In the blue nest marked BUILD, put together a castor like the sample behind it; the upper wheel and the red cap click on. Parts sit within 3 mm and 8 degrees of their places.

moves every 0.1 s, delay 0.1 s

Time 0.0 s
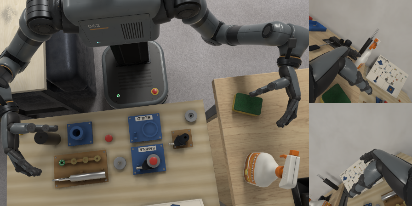C578 R426663253593517469469494405096t517487622i529606624m506607625r482607621e361727340 L582681283428533439435500576096t517513622i529394624m506393625r482393621e560737373

hold
Rm500498500
Rm500481499r501490501
Rm500456486r504458495
Ri500499500m500445464r505437468
Rm500459458r503449449
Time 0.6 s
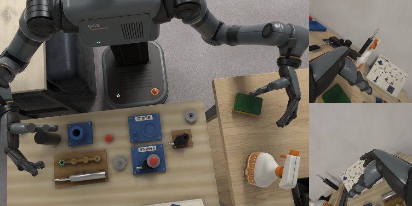C578 R426663253593517469469494405085t517487622i529606624m506573617r485577620e361727340 L582681283428533439435500576096t517513622i529394624m506393625r482393621e560737373

Rm500482470r501478455
Rm500495487r500497477
Rm500498494r500500492
Ri500499501m500500495r500500497
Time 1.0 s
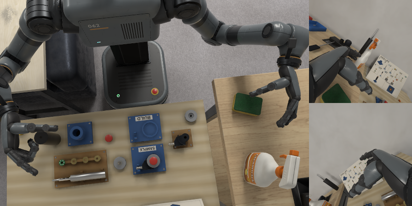C578 R426663253593517469469494405071t517487622i529605624m506544579r487540569e361727340 L582681283428533439435500576096t517513622i529394624m506393625r482393621e560737373

R504503498502502500500t500506502i499489502
R510509494504506501500t500511502i498484502
R516515491506510502500t500512501i499487500
R522520488508512501500t500512500i499491499
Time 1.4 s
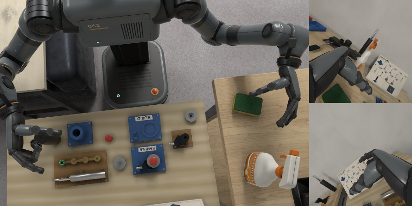C578 R429666251591519464464498407056t517495624i528592626m506544575r487540567e361726339 L581681283428533439435500576096t517513622i529394624m506393625r482393621e560737373

R525524487509513501500t500510500i499490500
R525527487510514502500t500512500i499488500e508497476
R524528488510515502500t500512500i499488500e512499474
R523529491510515502500t500510500i499488500e514500473
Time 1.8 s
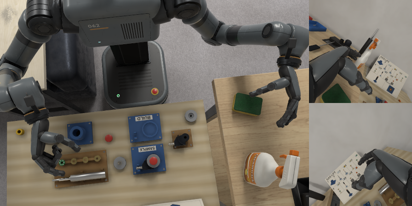C578 R439677245582527450446509416036t517509624i526579625m506544575r487540567e362724332 L582681283428533439435500576096t517513622i529394624m506393625r482393621e560737373

R522531494510515502500t500509500i500495500e515499475
R521533497510514502500t500507500i500495500e510493475
R519535500510514502500t500508500e504485474
R516538503511515502500t500507498i499487497m500500499r500500499e502481472
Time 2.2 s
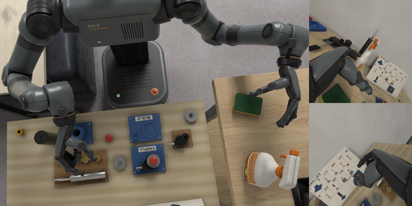C578 R448692242570536438430518431020t517520624i526570625m506544575r487540567e367723322 L582681283428533439435500576096t517513622i529394624m506393625r482393621e560737373

R515539506510515502500t500501500i500499500m500500499r500500499e501472469
R514540509510514502500t500505499i500496499e501466467
R511542511510514502500t500500501i501505501m500500501r500500501e506469469
R509543513510514502500e514479473
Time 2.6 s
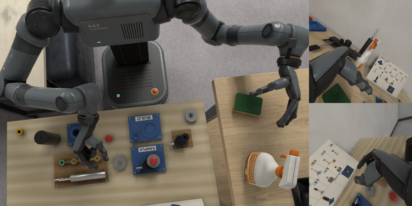C578 R453709245554547430416525452012t517525623i525564624m506544574r487540566e368712309 L582681283428533439435500576096t517513622i529394624m506393625r482393621e560737373

R509544515510513502500e519488477
R509544517511513502500e523497481
R509541514510512501500e524499484
R508537509508511501500e522497485
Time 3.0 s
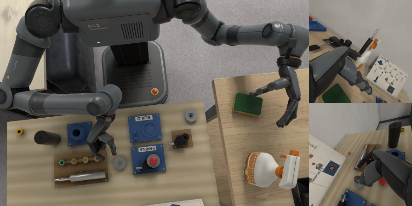C578 R456728251538559429408528474015t517525624i525568625m506544575r487540567e375706299 L582681283428533439435500576096t517513622i529394624m506393625r482393621e560737373

R507529501506507501500e517494488
R507520494e511492490
R505512493e506491493
R502505496e503492495
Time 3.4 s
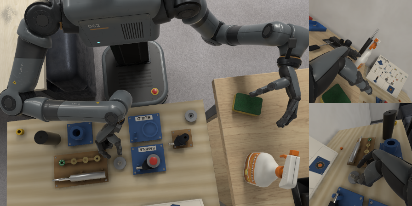C578 R459740251531563429406528484015t517524624i525568625m506544575r487540567e382704294 L582682283428533439435500576096t517513622i529394624m506393625r482393621e560737373

R500500498500500500500e501494497
R500500500e500498499
hold
hold
R500501499
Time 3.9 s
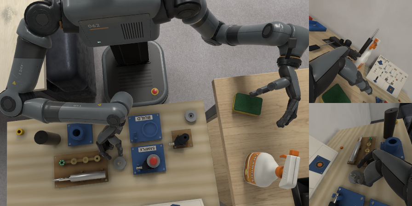C578 R459740250531563429405528484015t517524624i525568625m506544575r487540567e383702292 L582681283428533439435500576096t517513622i529394624m506393625r482393621e560737373

R503505494e503495496
R505509489501500500500e505491493
R507511487e508488491
R506510487e508489492
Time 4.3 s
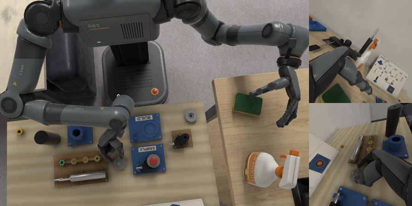C578 R460743247531564430405529484015t517524624i525568625m506544575r487540567e384700291 L582681283428533439435500576096t517513622i529394624m506393625r482393621e560737373

R504507490e506491494
R503505493e505492495
hold
hold
